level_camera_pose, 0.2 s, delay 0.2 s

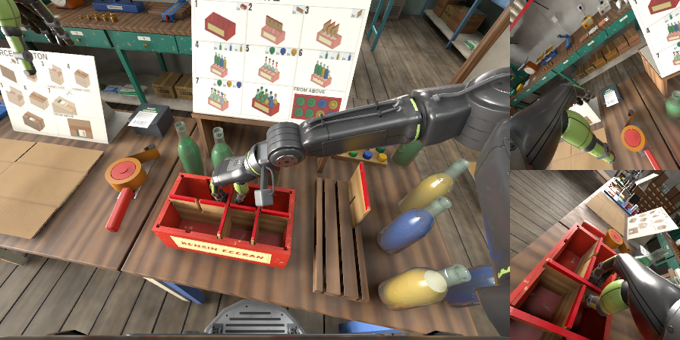R -60 466 279, -5 100 -1, -98 -4 20, 16, tips 15 32 124, 24 63 125, 6 63 125, -10 40 63, -22 40 56. L -385 183 424, 0 100 0, 1 0 -100, 96, tips 15 12 123, 21 -106 124, 4 -106 125, -13 -107 122, -28 -104 102. Base. Head 0 52. Camera 598, 0 79 62, 100 0 0
R485617320495600499402496520016t500500500i500500500m500500500r500500500l500500500 L404546356500600500501500400096t500500500i500500500m500500500r500500500l500500500 B500500500 E500500

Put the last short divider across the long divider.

R485615320495600499402496520018t500498500m500501500r500500503l500500503
